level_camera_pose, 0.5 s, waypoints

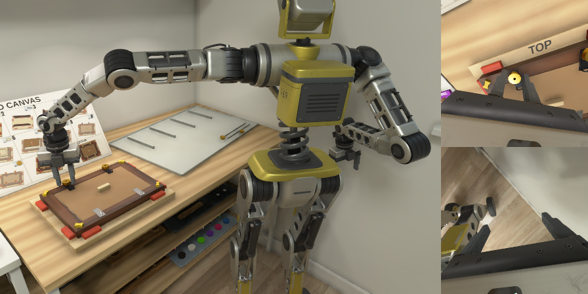R 535 652 1073, 20 98 3, 93 -20 31, 110. L -484 572 829, 0 100 0, 96 0 29, 31. Base. Camera 637, 2 46 89, 100 -4 0
R634663518520598503593480531110 L379643457500600500596500529031 B500500500

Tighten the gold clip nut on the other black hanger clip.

L379643457500600499577501564000
